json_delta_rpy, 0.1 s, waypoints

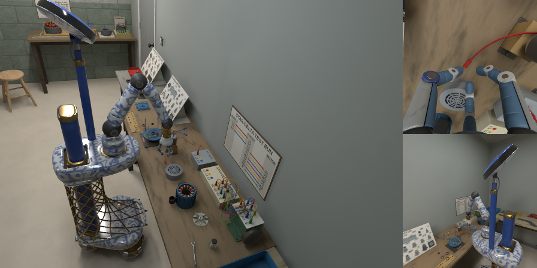R 392 -49 89, 0 0 -100, 100 -7 0, 30, tips 0 -23 147, 20 11 147, -20 11 146. Base. Camera -66 -1369 1302, 38 71 -59, 91 -40 11

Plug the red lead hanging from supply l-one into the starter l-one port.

{"arm": {"position": {"x": 1.2, "y": -3.7, "z": -24.3}, "rotation": {"roll": 0.0, "pitch": 0.1, "yaw": -0.3}, "thumb": {"thumb_x": 0.0, "thumb_y": -0.8, "thumb_z": 0.1}, "index": {"index_x": 1.3, "index_y": 1.2, "index_z": -0.2}, "middle": {"middle_x": 0.0, "middle_y": 0.8, "middle_z": 0.3}}, "base": {"forward": 0.1, "left": 0.4, "turn_left": 0.0}}
